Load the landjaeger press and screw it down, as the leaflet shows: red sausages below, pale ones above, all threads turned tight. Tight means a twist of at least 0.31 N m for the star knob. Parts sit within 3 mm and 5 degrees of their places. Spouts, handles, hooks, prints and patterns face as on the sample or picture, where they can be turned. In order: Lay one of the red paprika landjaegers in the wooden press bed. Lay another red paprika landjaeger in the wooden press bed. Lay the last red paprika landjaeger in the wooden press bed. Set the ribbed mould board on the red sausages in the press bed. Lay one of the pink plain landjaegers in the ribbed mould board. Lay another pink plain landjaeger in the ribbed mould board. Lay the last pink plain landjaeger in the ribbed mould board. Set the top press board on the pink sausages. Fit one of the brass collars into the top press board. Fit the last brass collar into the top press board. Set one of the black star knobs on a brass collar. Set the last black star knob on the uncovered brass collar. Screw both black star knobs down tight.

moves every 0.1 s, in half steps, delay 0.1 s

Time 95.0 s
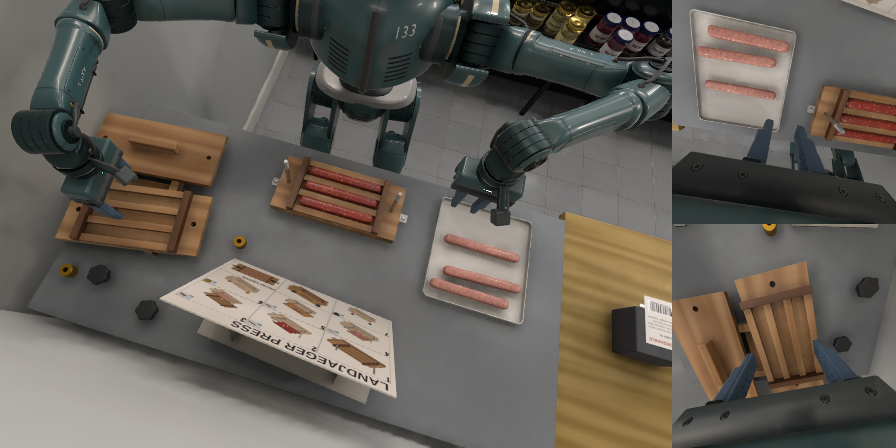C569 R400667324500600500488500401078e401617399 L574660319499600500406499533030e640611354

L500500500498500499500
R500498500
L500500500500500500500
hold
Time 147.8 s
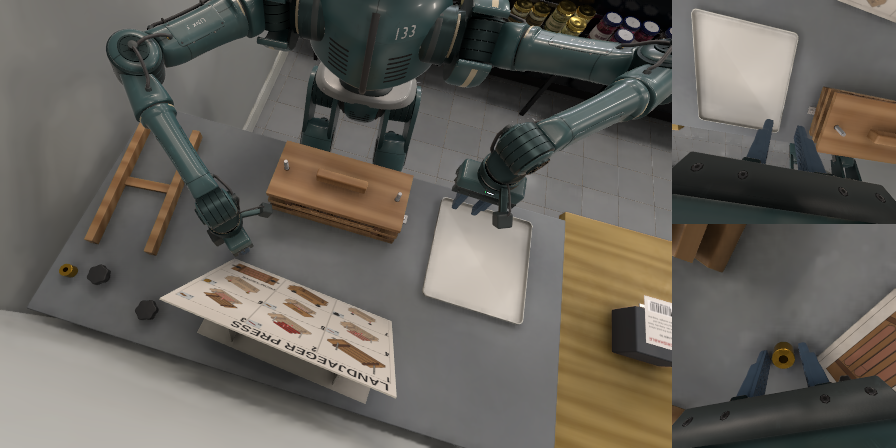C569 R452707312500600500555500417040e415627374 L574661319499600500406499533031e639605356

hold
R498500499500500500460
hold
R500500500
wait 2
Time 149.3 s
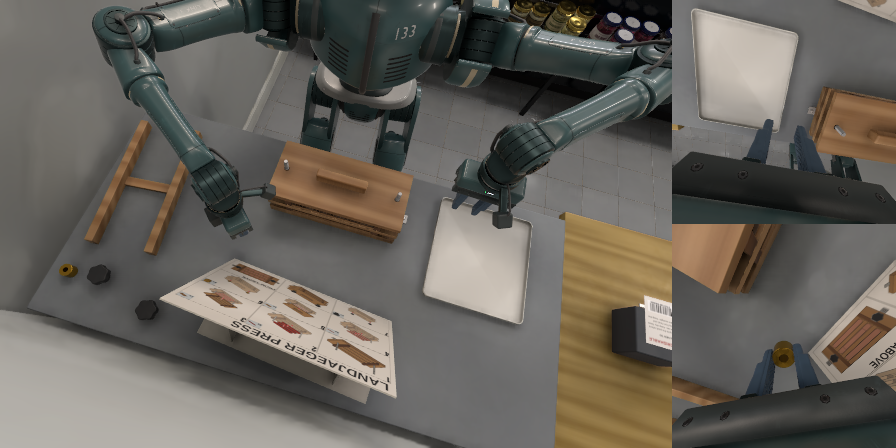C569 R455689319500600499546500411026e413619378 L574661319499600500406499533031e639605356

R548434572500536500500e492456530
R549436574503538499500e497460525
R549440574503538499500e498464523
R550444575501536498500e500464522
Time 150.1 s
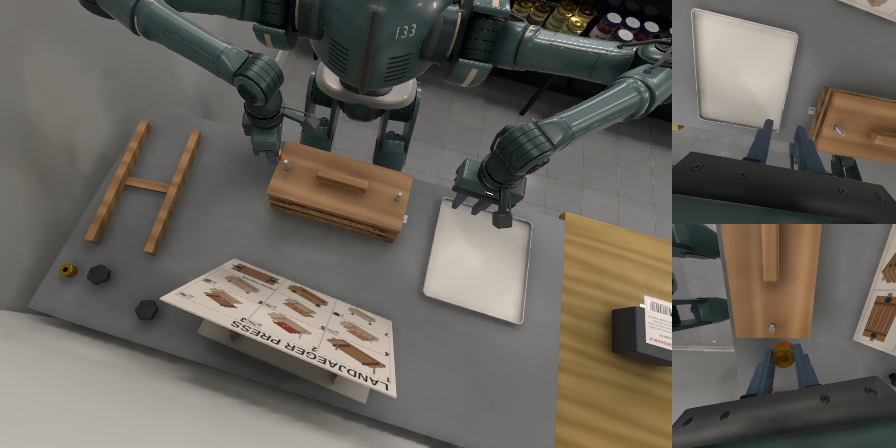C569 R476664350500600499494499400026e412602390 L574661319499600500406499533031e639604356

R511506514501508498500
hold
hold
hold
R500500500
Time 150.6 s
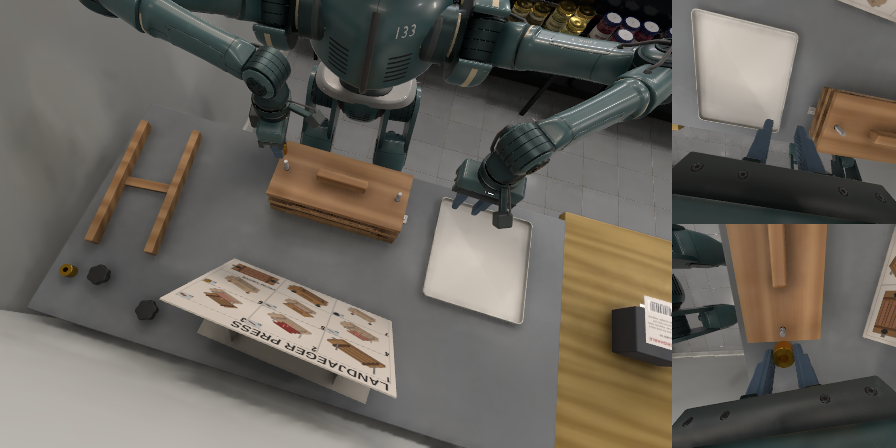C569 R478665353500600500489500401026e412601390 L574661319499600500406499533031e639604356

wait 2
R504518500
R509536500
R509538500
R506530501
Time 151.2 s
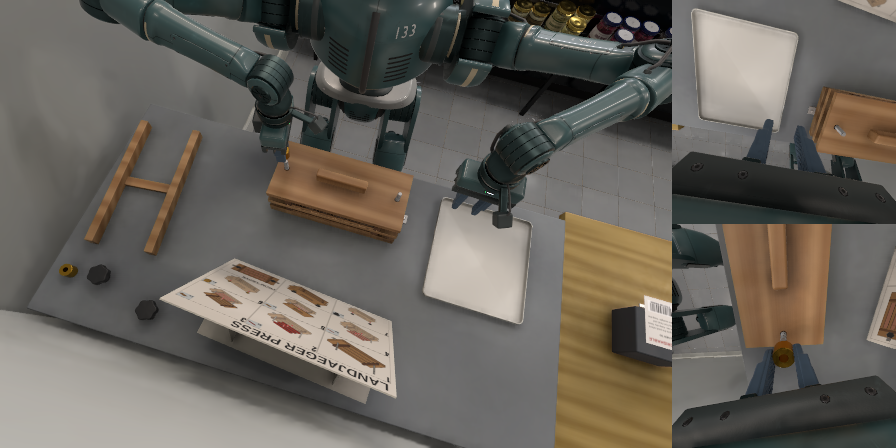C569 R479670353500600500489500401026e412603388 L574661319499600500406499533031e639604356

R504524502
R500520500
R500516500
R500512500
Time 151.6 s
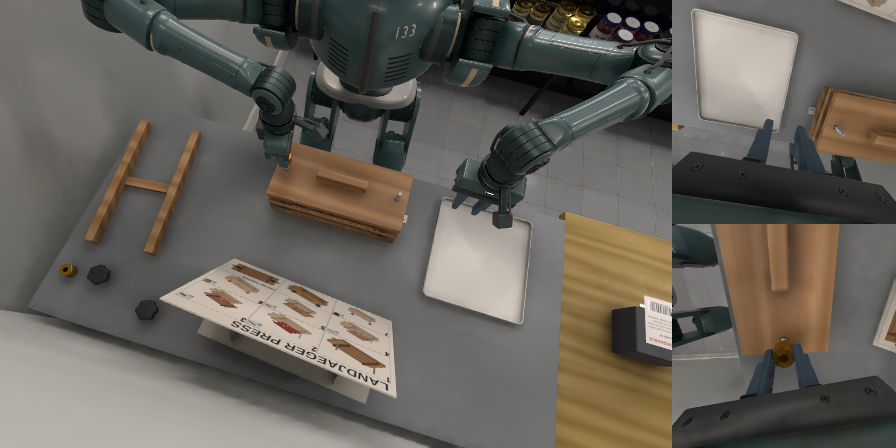C569 R480675353500600500489500401026e413605386 L574661319499600500406499533031e639604356

R500506500
hold
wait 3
R500514500e504498497
R500528500
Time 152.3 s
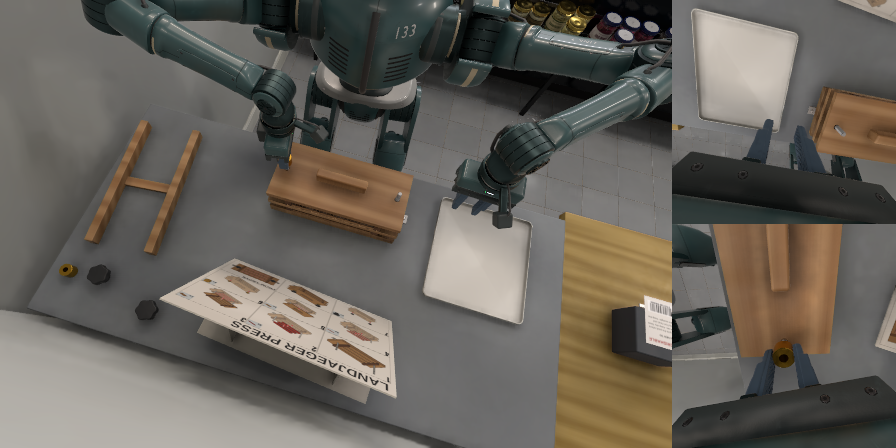C569 R480677353500600500489500401026e413606385 L574661319499600500406499533031e639604356

R500532500
R500528500
R500518500
hold
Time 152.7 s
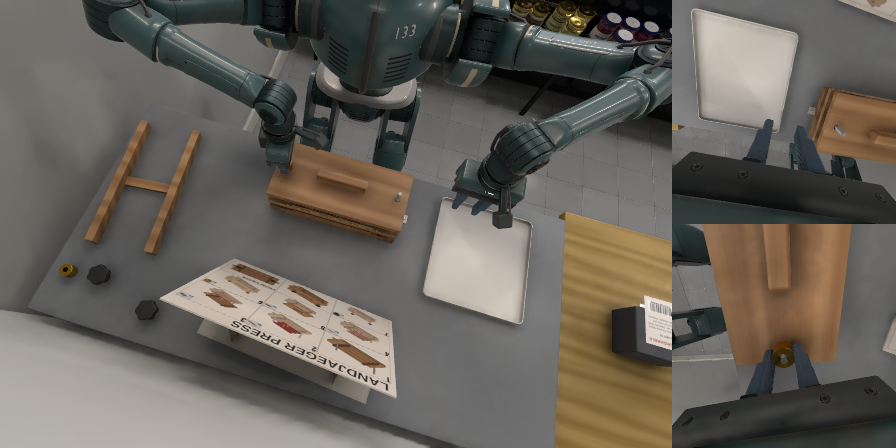C569 R480683353500600500489500401026e413607383 L574661319499600500406499533031e639604356

hold
R500500500
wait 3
R500500500500500500515
hold
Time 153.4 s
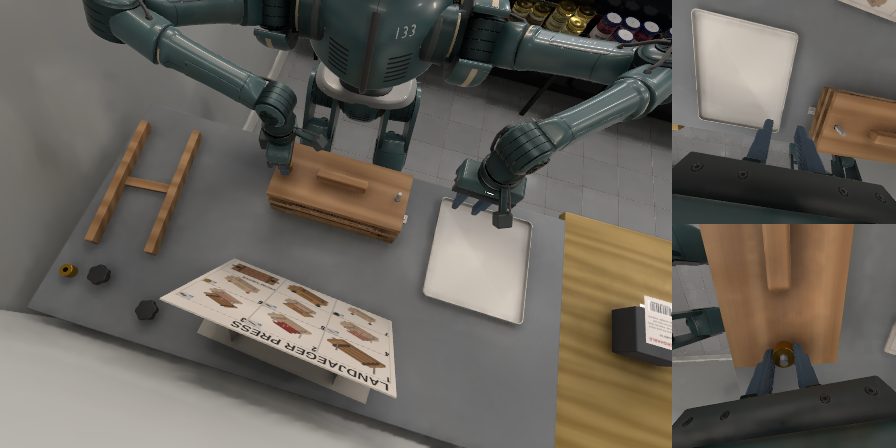C569 R480684353500600500489500401026e413608383 L574661319499600500406499533031e639604356

hold
hold
hold
hold
R498472499500502500500
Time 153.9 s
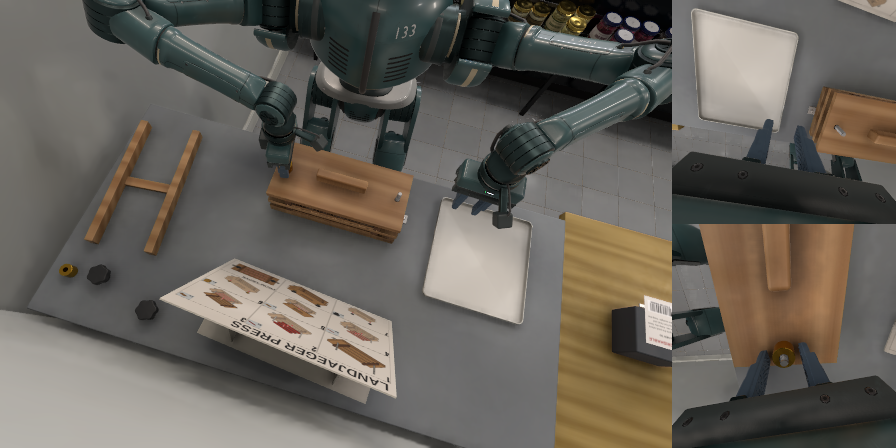C569 R480684353500600500489500401041e413608383 L574661319499600500406499533031e639604356

R491446496499506502500
R468450487496516503500
R444470478494528504500
R432490472491534505500
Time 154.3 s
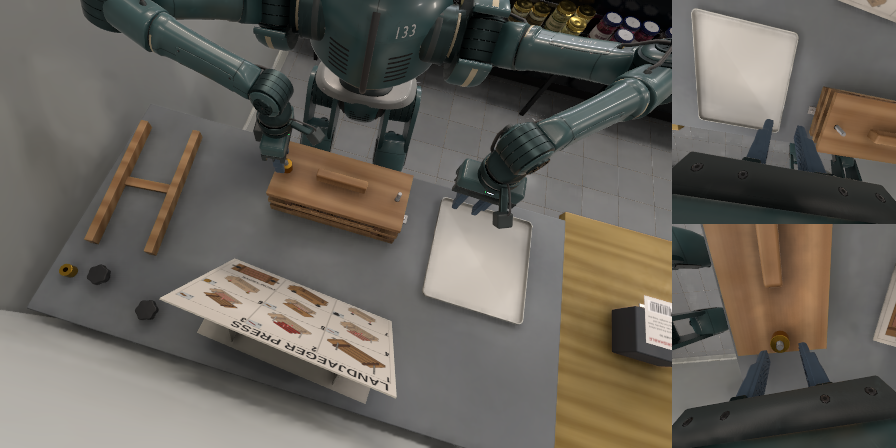C569 R477675352499600498483498401041e411605387 L574661319499600500406499533031e639604356

R431504469491534505500e478508536
R432510470491534505500
R432508470489536504500
R432508472489536504500
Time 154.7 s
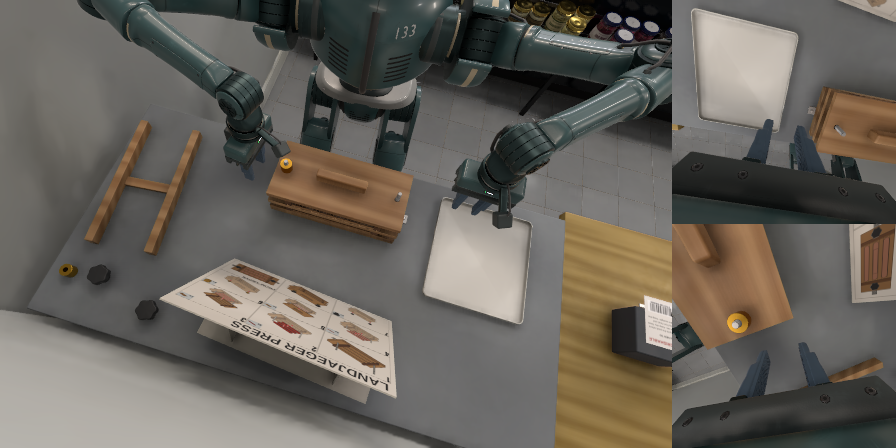C569 R461675345495600493459491409041e406607396 L574661319499600500406499533031e639604356

R432508472489534504500
R432508470489534504500
R432510470488534501500
R432510472488534501500e489512523
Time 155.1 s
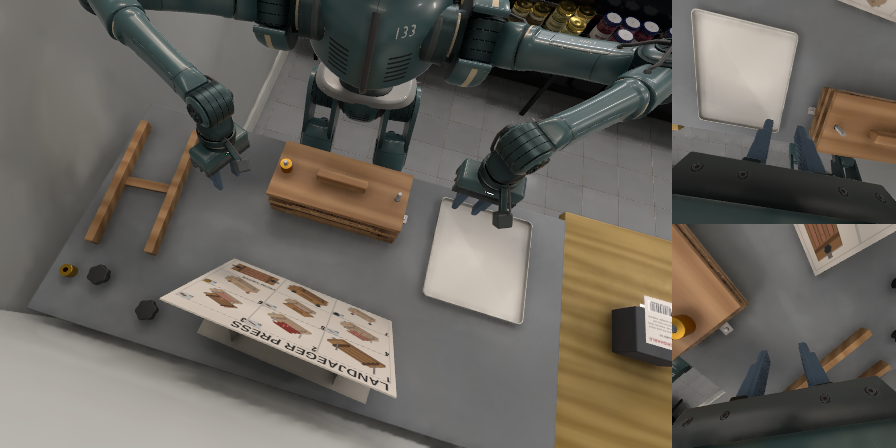C569 R446677338490599487436483425041e402612402 L574661319499600500406499533031e639604356

R432508472488534501500e493506519
R432506470487534500500
R431508469487534500500
R430508471487534500500
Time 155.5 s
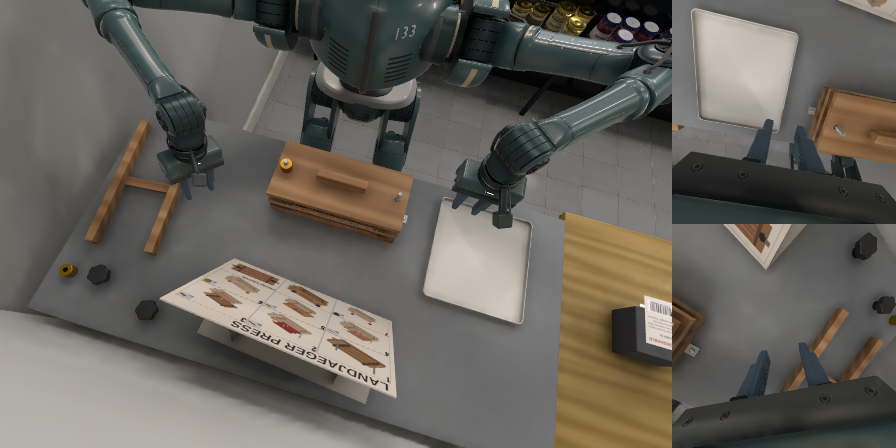C569 R431679332486597480419477446041e400614407 L574661319499600500406499533031e639605356

R432508472485534499500
R432508472486534498500
R432508470486532498500
R432508470484532497500
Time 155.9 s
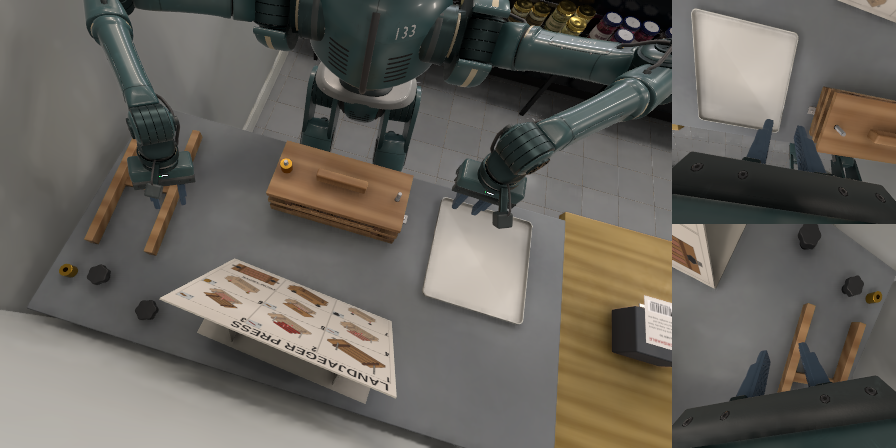C569 R415680325481595475408474472041e398618409 L574661319499600500406499533031e639605356

R432508472484534497500
R432506472484534497500
R432506470482532496500
R432508470482530496500
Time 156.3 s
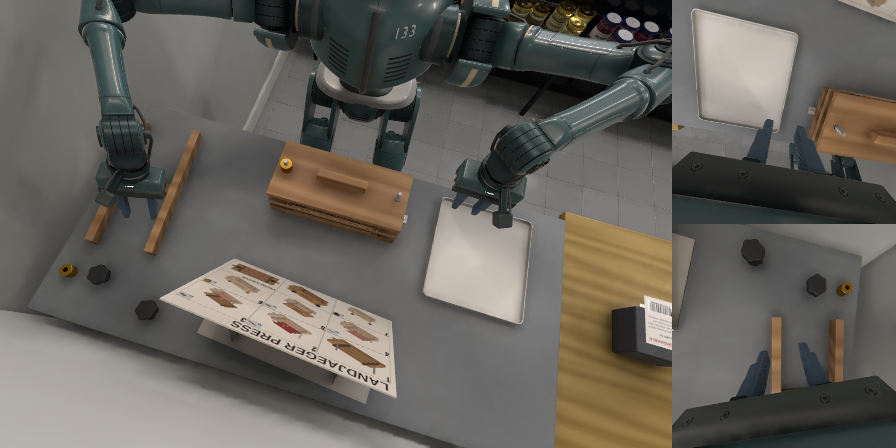C569 R400682319476592469403475499041e398620409 L574661319499600500406499533031e639604356

R432508472483532494500
R432508472483532494500
R432506472483530494500
R432506472481530493500
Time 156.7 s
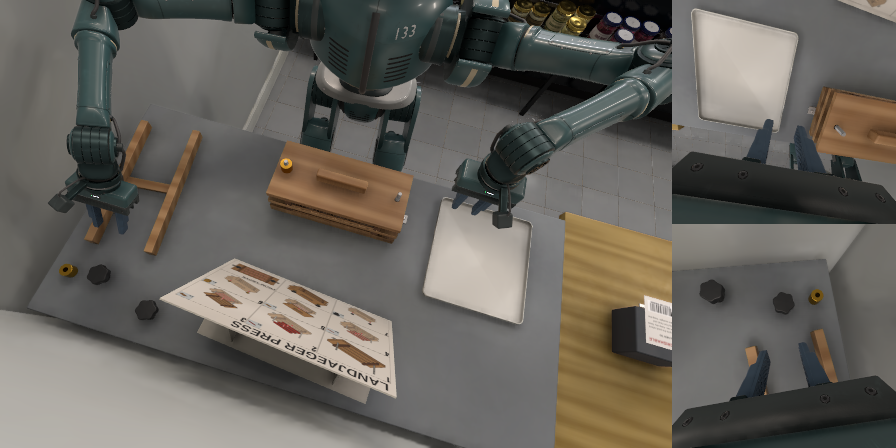C569 R385684312472589463405481526041e398623407 L574661319499600500406499533031e639604356

R432508472481530493500
R436508472483530494500
R441506474483526494500
R450504478485520495500
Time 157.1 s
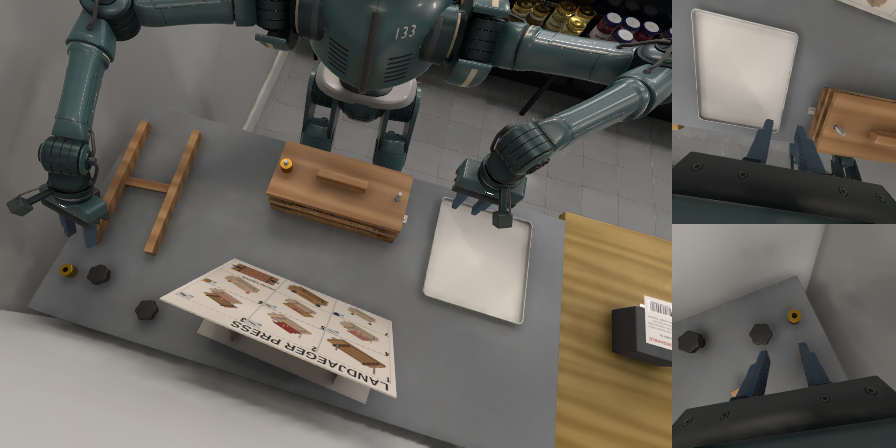C569 R370686306468585458413491549041e399625402 L574661319499600500406499533031e639604356

R460504485489516495500
R479502492495510497500
R495500497
hold
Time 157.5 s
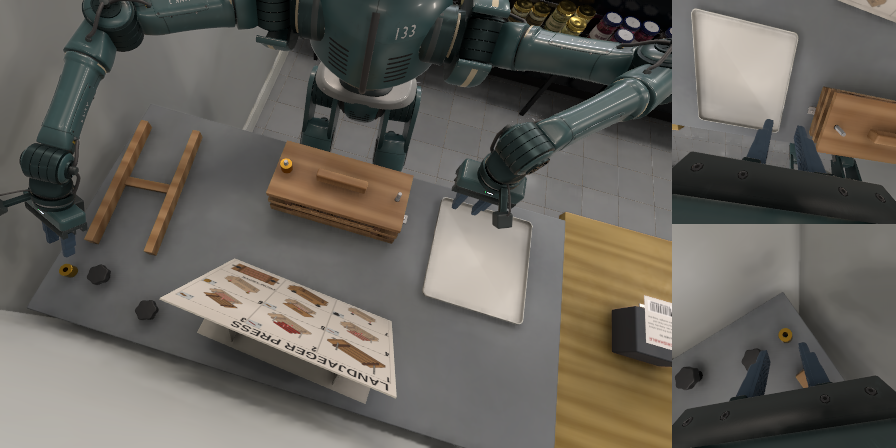C569 R361687302466583455420499559041e400627399 L574661319499600500406499533031e639604356

hold
hold
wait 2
R493524492
R485548484
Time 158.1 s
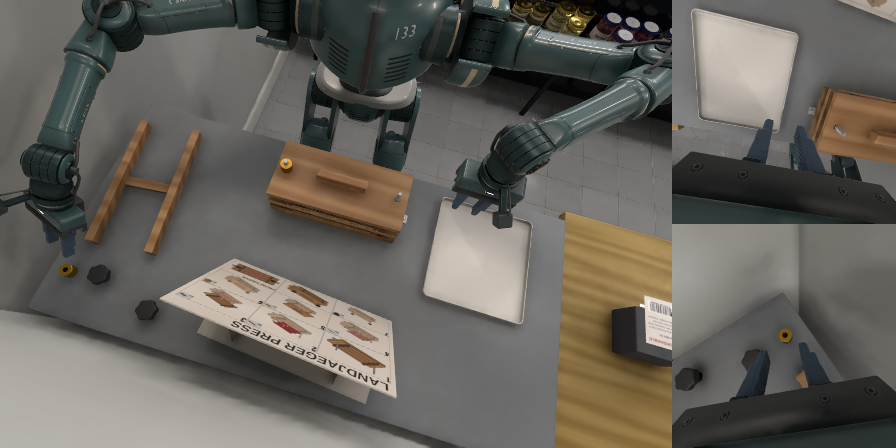C569 R361687302466583455420499560041e400627399 L574661319499600500406499533031e639604356

R484556479
R484550479
R484544479
R484542479
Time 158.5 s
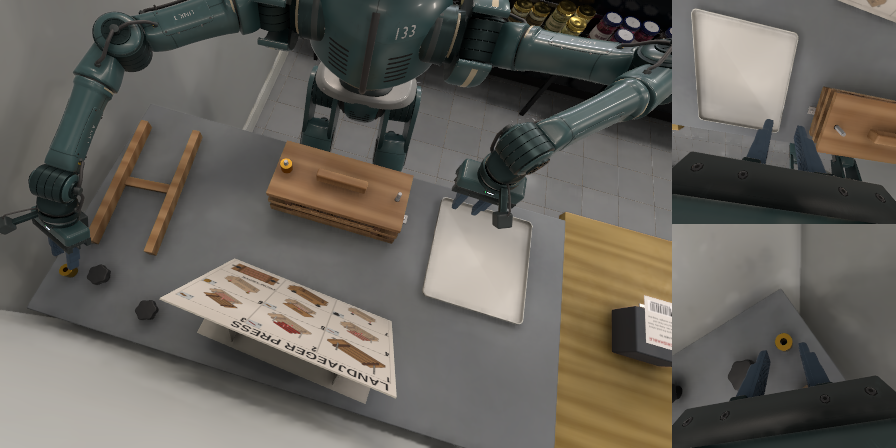C569 R358699298466583455420499559041e403633391 L574661319499600500406499533031e639604356

R484538479
R486532482
R492518489
R497506496
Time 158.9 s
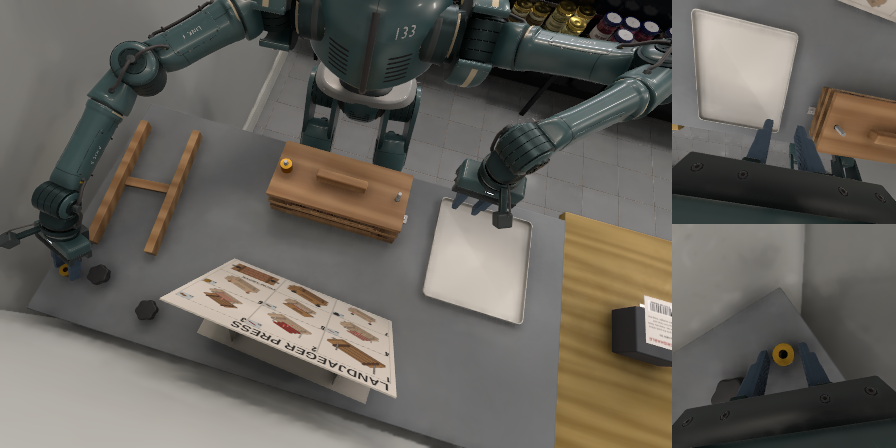C569 R355707294466583456420499559041e409640382 L574661319499600500406499533031e639604356

hold
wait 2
R500500500500500500460
hold
hold
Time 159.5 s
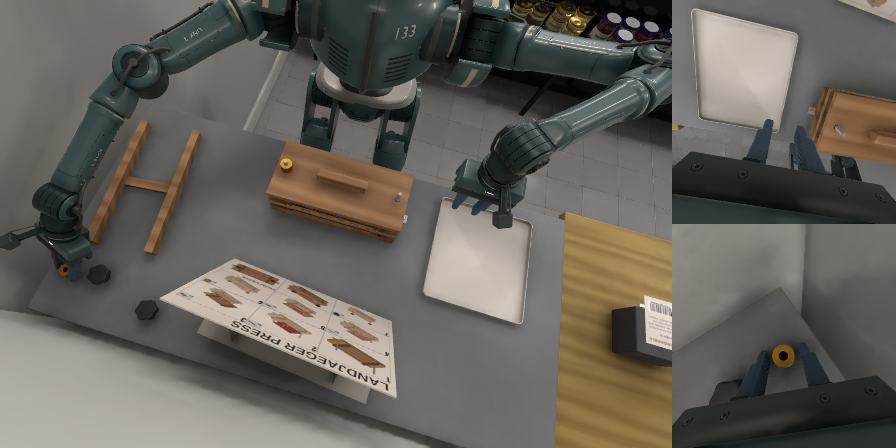C569 R355707294466583455420499559040e409641381 L574661319499600500406499533031e639604356

hold
hold
hold
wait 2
R502470501
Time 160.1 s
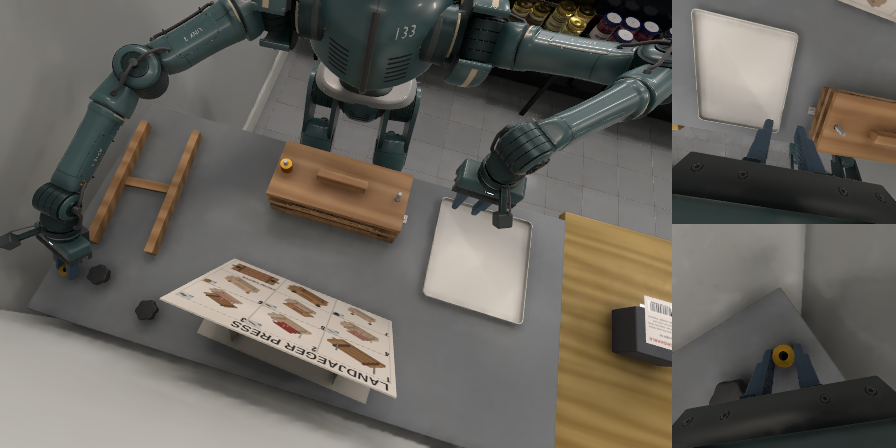C569 R355707294466583455420499559027e409641381 L574661319499600500406499533031e639604356

R508440502500498500500
R538432509500494500500
R572442517503490499500
R594460521504486497500e472452558
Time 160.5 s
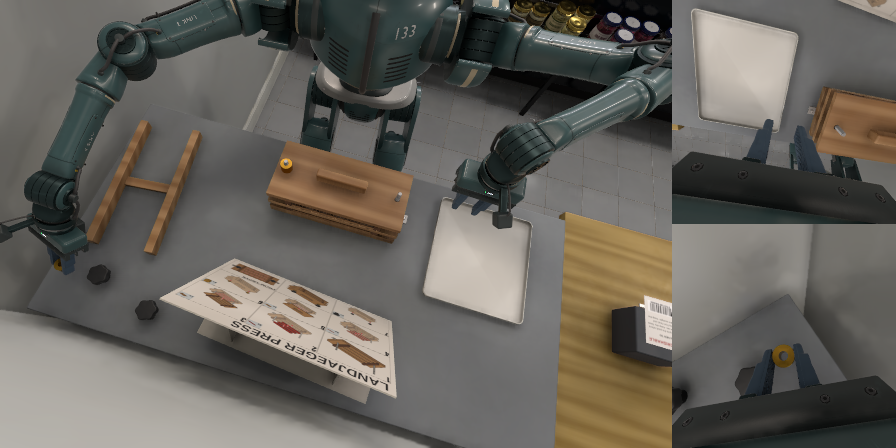C569 R360695295467583455418498557027e405634387 L574661319499600500406499533031e639604356

R604476523504482497500e479462548
R609484523505482498500e485474540
R609484523505482498500
R609484521504482497500
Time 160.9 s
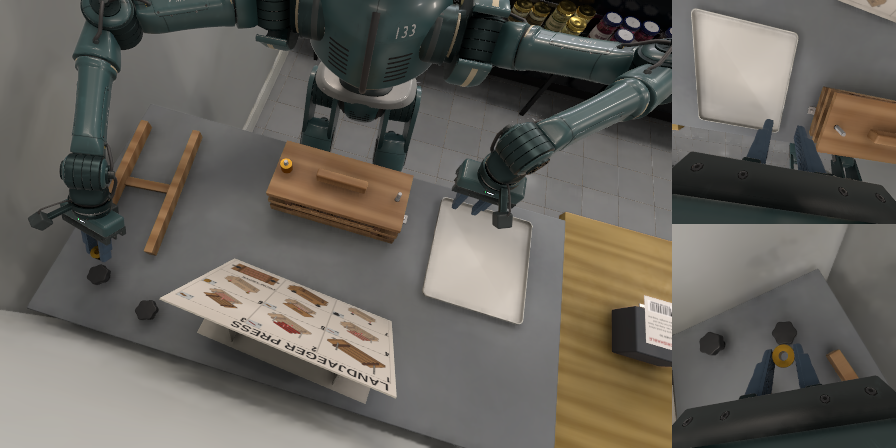C569 R383690300474585454411498546027e400625398 L574661319499600500406499533031e639604356

R609484523504482497500
R609484523504482497500
R609482523501482498500
R609484523501484498500e503486499
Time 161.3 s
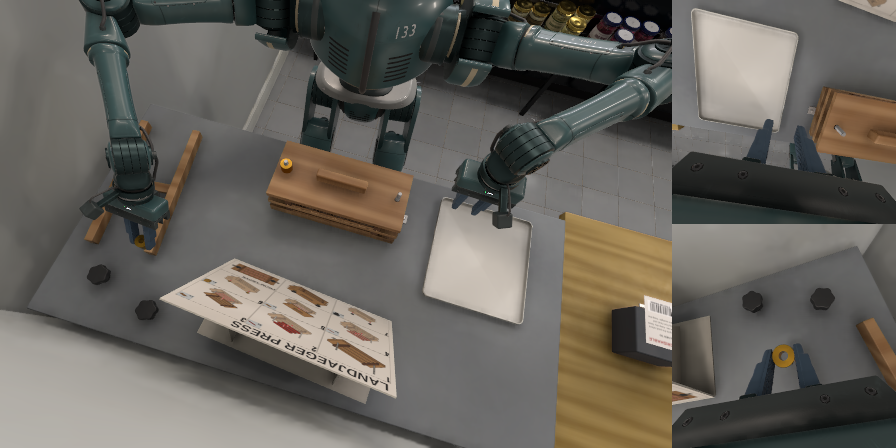C569 R407686305481586452406498534027e399623403 L574661319499600500406499533031e639604356

R609482523504484497500e506480492
R609482521503482499500e506486487
R609484523501482498500e509486482
R608484525501482498500e510484478
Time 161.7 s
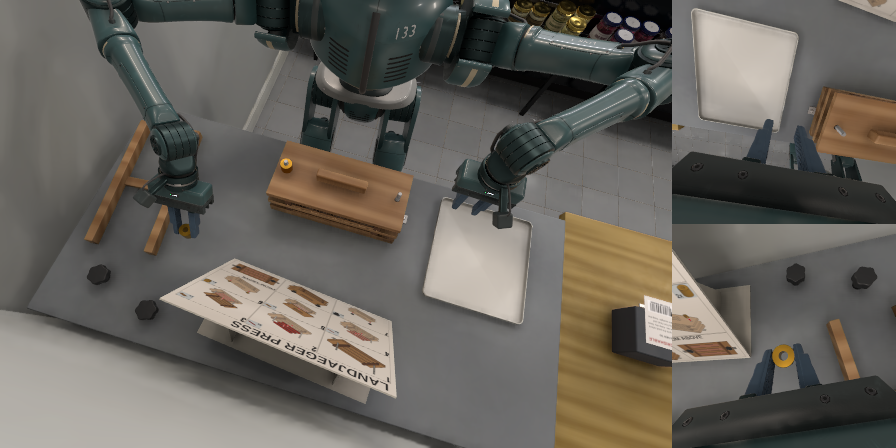C569 R431682311488586451402499521027e400620402 L574661319499600500406499533031e639604356

R606482524501482498500e517482470
R606484524501482498500e518480467
R605484526501482498500e523478462
R606484529500482500500
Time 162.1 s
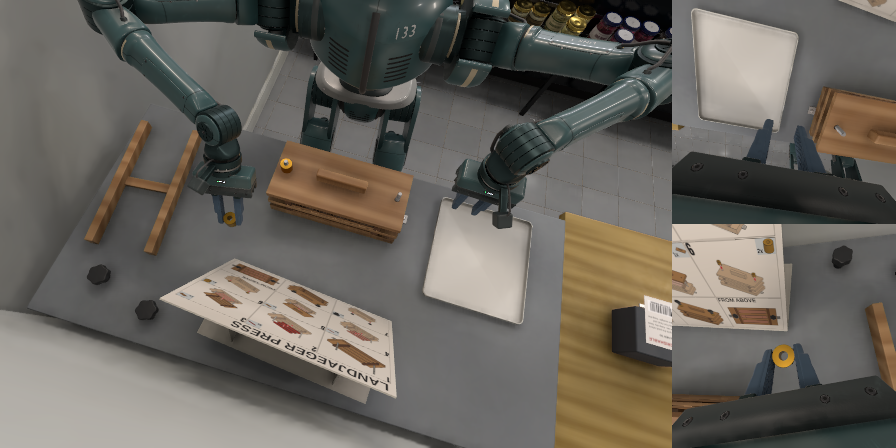C569 R455679316496587450400500508027e403616396 L574661319499600500406499533031e639604356

R606484529498482499500
R606484529499482497500
R606484529499482497500e545472448
R606484529498482499500
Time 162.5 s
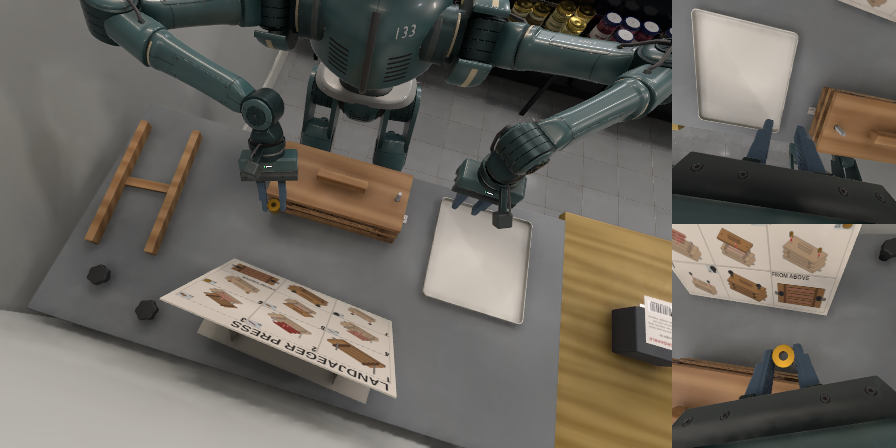C569 R478675323503586450400501494027e410612386 L574661319499600500406499533031e639604356

R606482529498484499500
R603482530498484499500
R603484530498482499500e569474449
R606484529496482498500e576472452
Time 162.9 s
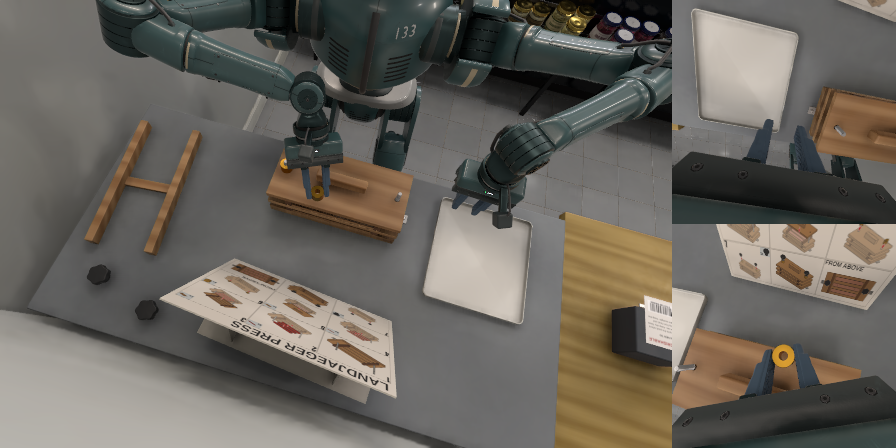C569 R502671330510586449402501481027e423606374 L574661319499600500406499533031e639604356

R604482528496482498500e581478457
R604482528496482500500e585480461
R604484528496484500500e588482465
R596486526496484498500e584486474
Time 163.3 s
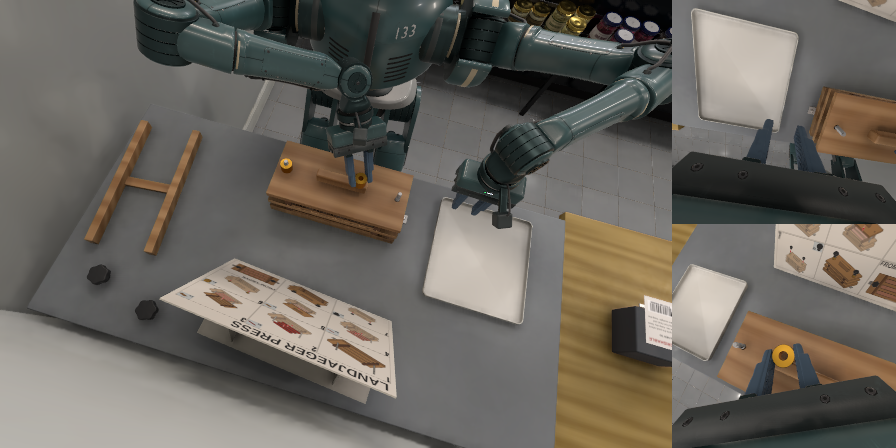C569 R528668337518584449406500467027e446599362 L574661319499600500406499533031e639604356

R584490523496486498500
R558504517496490498500
R535516510498494499500 L500500500
R516512503
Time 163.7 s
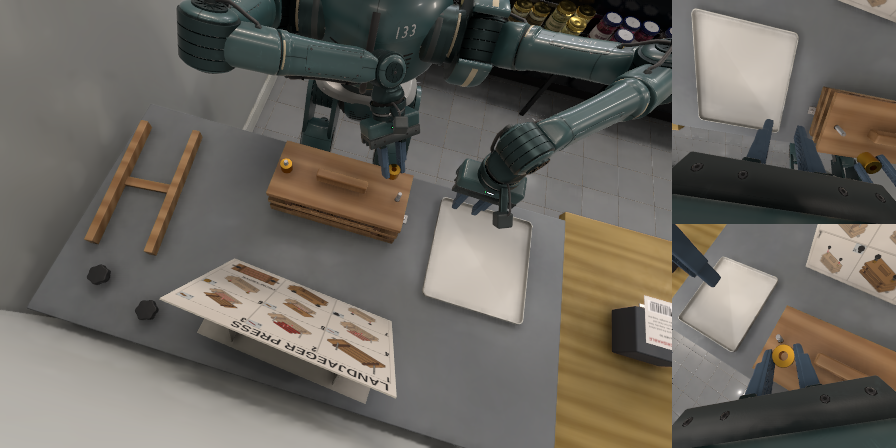C569 R542668341522583448408500460027e457598359 L574661319499600500406499533031e639604356

hold
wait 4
R500500500
hold
hold
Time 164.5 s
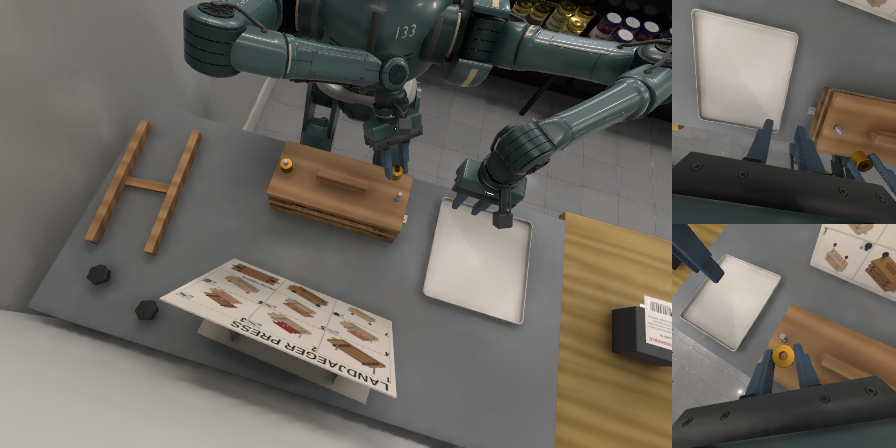C569 R543669341523583449409500460027e459599358 L574661319499600500406499533031e639604356

R509506482
R515512465
R515516463
R515516469
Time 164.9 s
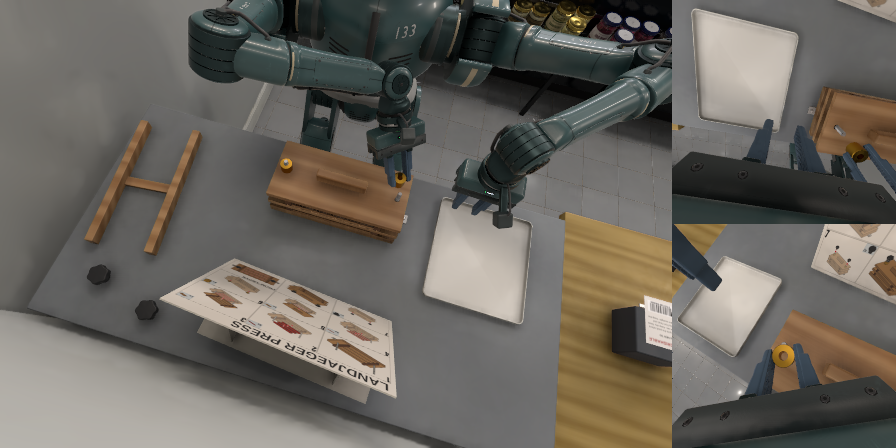C569 R545670336522583449408500460027e461601357 L574661319499600500406499533031e639604356

R509518482
R503518493
R501516498
R500514500
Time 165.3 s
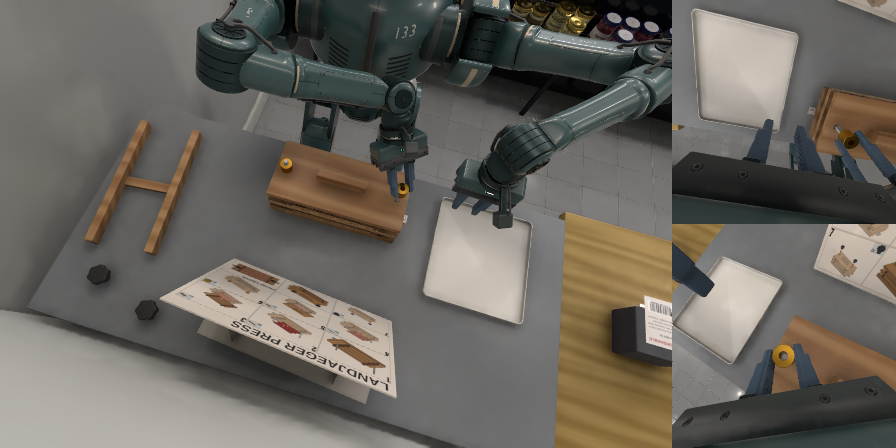C569 R547675333522583449409500459027e463604355 L574661319499600500406499533031e639604356

hold
hold
hold
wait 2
R500514500
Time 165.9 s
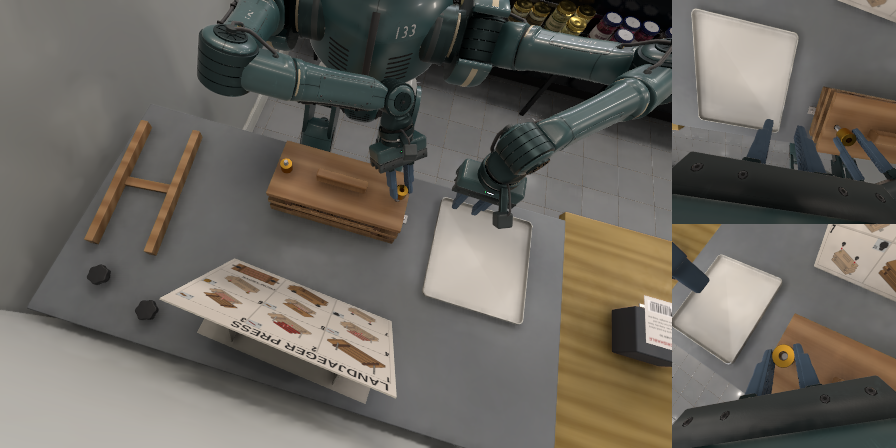C569 R547676333523583449409500459027e463605354 L574661319499600500406499533031e639604356

R500530500
R502534501e510512494
R500528500
R500516500
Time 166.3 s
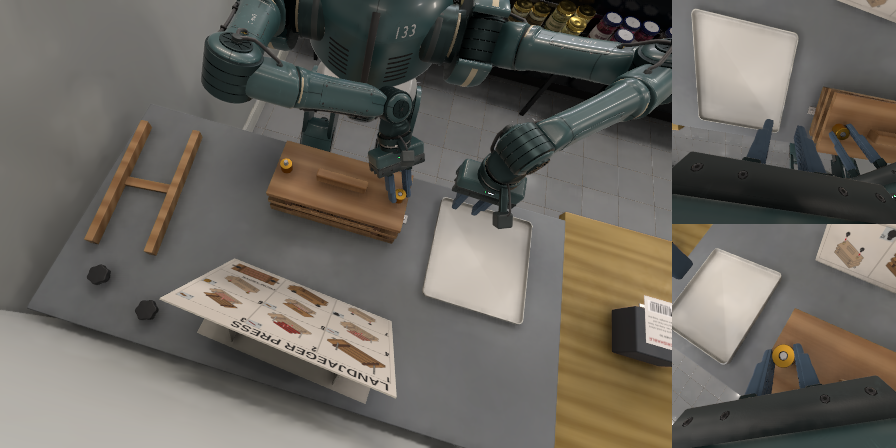C569 R547682333523583449409500459027e464608353 L574661319499600500406499533031e639604356

hold
hold
hold
R500500500500500500514
hold
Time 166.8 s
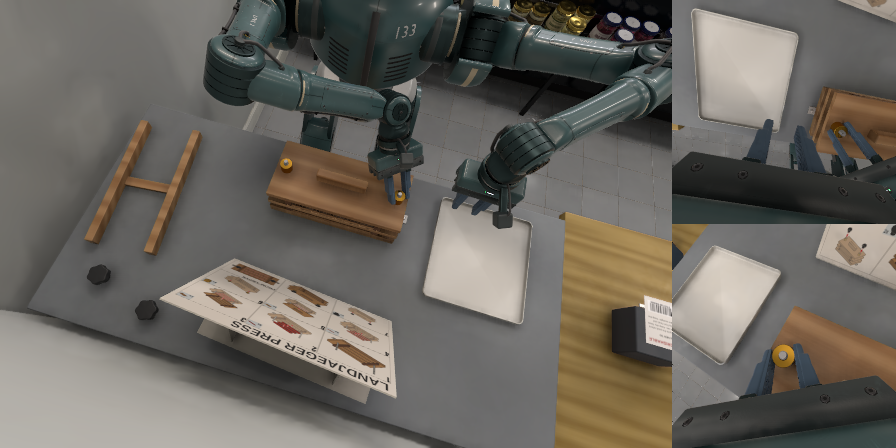C569 R547683333523583449409500459027e465609353 L574661319499600500406499533031e639604356

hold
hold
hold
hold
R496470500
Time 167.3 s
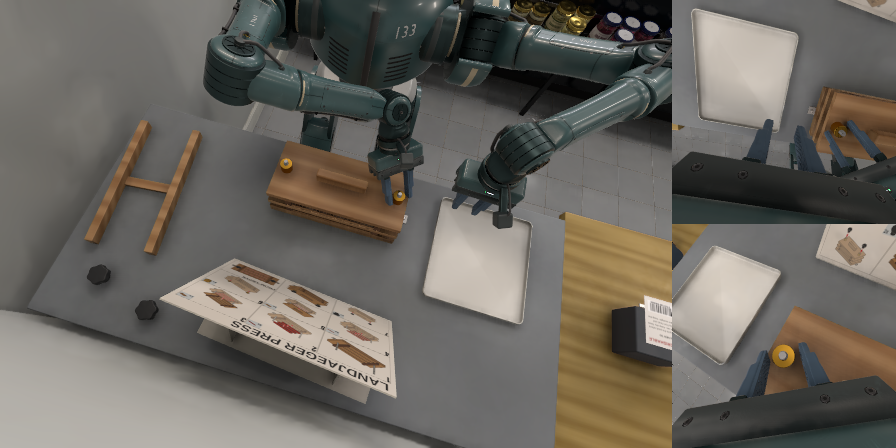C569 R547683333523583449409500459041e465609353 L574661319499600500406499533031e639604356

R487444498
R455450492500506500500
R421470484502510501500e423478525
R401490479502512501500e413490529
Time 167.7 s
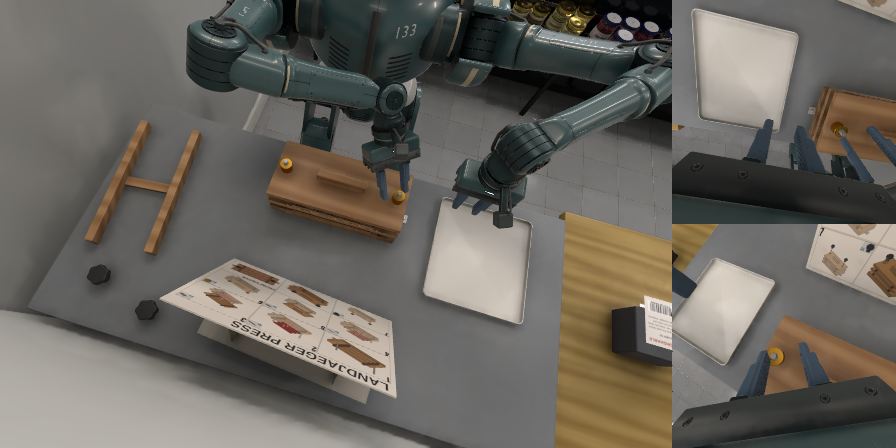C569 R540674331521583448407500462041e459604355 L574661319499600500406499533031e639604356

R395504478503512499515e408502534
R395508478502512501500e409508536
R394508480502512501500e413510543
R394510480502514501500e418512547
